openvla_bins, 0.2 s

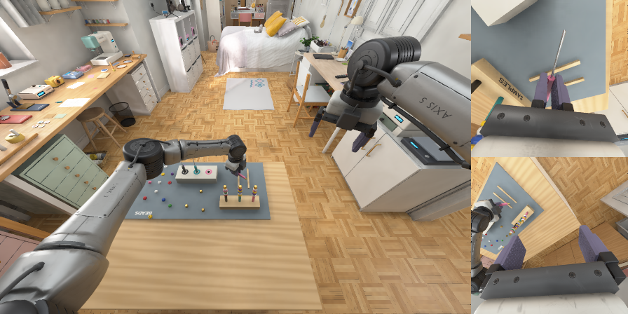R 256 -52 407, 0 66 75, 85 40 -35, 94. L 3 72 775, 2 67 74, 58 -61 54, 11. Base. Camera 701, 0 -66 -75

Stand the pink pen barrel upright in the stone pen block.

128 128 128 128 128 128 255 123 125 123 133 142 153 1 128 128 128
